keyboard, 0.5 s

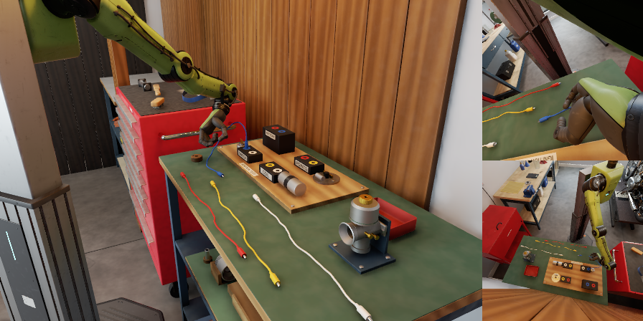R -99 436 1223, 33 60 -73, -91 40 -9, 10, tips 17 29 106, 18 65 108, 6 43 74, -10 41 66. Base. Camera 518, -1 38 93, 100 3 0

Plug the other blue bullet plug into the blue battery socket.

> a9 f30 s41 q12 j16
